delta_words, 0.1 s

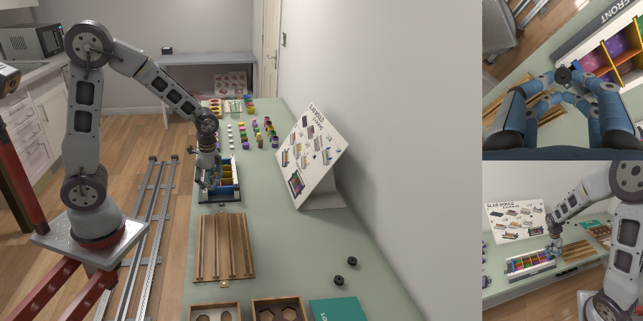R -121 624 897, -1 100 0, 51 0 86, 20, tips 18 -17 147, 18 19 146, -18 6 142, -18 -6 142. Base. Camera 708, -1 50 86, 100 1 0

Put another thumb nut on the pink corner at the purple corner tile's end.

R left 4 down 3 away 4 ccw 1 close 15t500515494i500478491m500493497r500507497 B500500500
